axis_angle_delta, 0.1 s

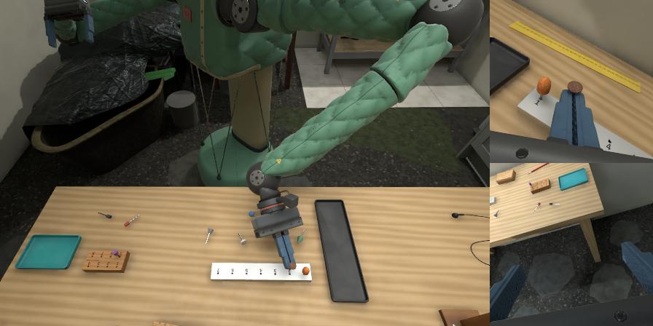R 584 -24 1128, 47 57 -67, 71 -70 -10, 110. L 535 815 859, 41 81 -42, 91 -42 9, 2. Camera 741 901 1473, -43 -47 -77, -72 69 -2

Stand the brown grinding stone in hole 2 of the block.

right position: 0.0 0.0 0.0; rotation: 0.75 -0.66 0.04 0.1
left position: 0.0 0.1 -1.2; rotation: 0.64 0.61 -0.47 5.9; gripper: 0.0
